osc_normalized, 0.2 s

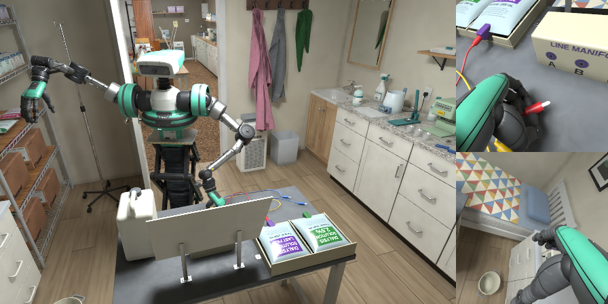R 484 -375 1366, 0 0 -100, 100 0 0, 96, tips 15 -12 123, 21 106 124, 4 106 125, -13 107 122, -28 104 102. L 457 313 830, 26 -24 -93, -33 -93 15, 2, tips 18 -34 106, 18 -58 108, 7 -44 64, -10 -41 57, -21 -41 52. Base. Camera 1503 498 1754, -88 -9 -46, -9 100 -2

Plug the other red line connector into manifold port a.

[0.000, 0.000, 0.000, 0.000, 0.000, 0.000, -1.00, 0.000, 0.000, 0.000, 0.000, 0.000, 0.000, 0.000, 0.000, 0.000, 0.000, 0.000, 0.000, 0.000, 0.000, 0.000, 0.063, 0.047, 0.045, -0.191, 0.044, 0.333, 1.00, 0.005, -0.017, -0.009, 0.005, 0.017, -0.009, 0.000, -0.006, -0.007, 0.003, -0.004, -0.009, 0.000, 0.000, 0.000, 0.000, 0.000, 0.000]
